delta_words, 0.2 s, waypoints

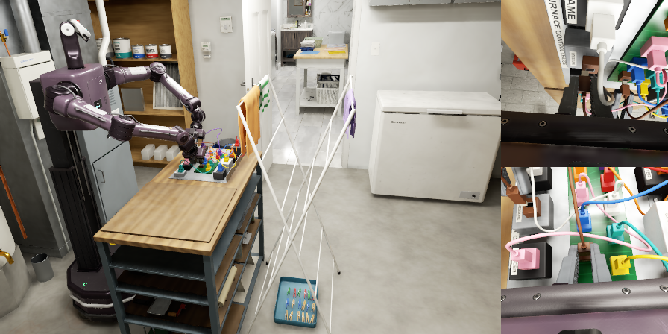R -302 789 1759, 16 74 65, 97 0 -24, 15. L -362 771 1875, -17 73 -67, 97 0 -24, 15. Base. Camera 848, -2 43 90, 100 4 0

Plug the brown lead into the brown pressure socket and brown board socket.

R right 1 down 1 away 3 tipaway 0 close 15 L right 6 near 2 tipaway 0 close 15 B500500500
